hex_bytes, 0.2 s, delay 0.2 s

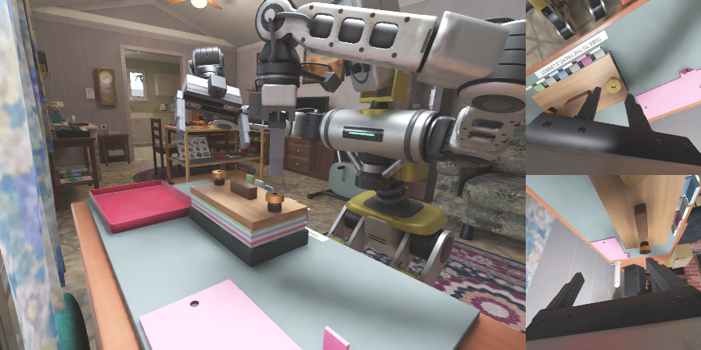R -87 50 491, 17 70 -69, 88 20 42, 110. L 24 89 429, 0 100 0, -4 0 -100, 44. Base. Camera 255, 1 24 97, 100 -2 0

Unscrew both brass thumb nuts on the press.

8C985B7EA7709CB7F10008008008008008008009A8800800800
